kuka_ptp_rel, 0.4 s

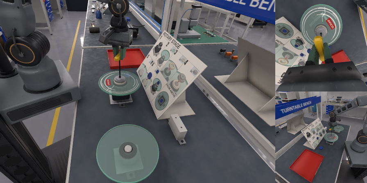R joints 31 0 122 0 57 111, 354 -175 235, 0 -1 -100, -62 78 -1, 17. Torso joints 557. Base. Camera 51 -678 511, 50 60 -63, 80 -60 6

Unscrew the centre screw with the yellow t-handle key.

PTP_REL {A1 0.00, A2 -0.29, A3 0.31, A4 -0.13, A5 0.12, A6 -41.15}
GRIP(0.1)
